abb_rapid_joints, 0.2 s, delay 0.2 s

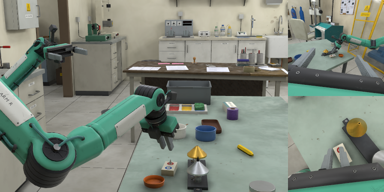R joints 30 40 -26 92 -131 73 -4, 683 -334 84, 46 22 -86, 43 -90 0, 18. L joints 23 24 -7 117 -85 68 -45, 549 114 349, 24 -97 -7, -97 -24 -9, 110. Torso joints 692. Camera 9 -1286 509, 51 83 -22, 85 -53 -1
T_ROB_R: MoveAbsJ [30.1,39.7,-25.7,92.4,-130.6,73.5,-3.7], vmax, fine, tool0;
T_ROB_R: g_MoveTo 18.1;
T_ROB_L: MoveAbsJ [23.1,24.2,-6.5,116.7,-84.6,67.5,-44.6], vmax, fine, tool0;
T_ROB_L: g_MoveTo 110.0;
Set_torso [691.6];

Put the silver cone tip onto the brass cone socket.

T_ROB_R: MoveAbsJ [29.5,37.5,-25.9,86.8,-131.7,69.6,-7.2], vmax, fine, tool0;
T_ROB_L: MoveAbsJ [23.2,24.2,-6.5,116.8,-84.6,67.5,-44.5], vmax, fine, tool0;
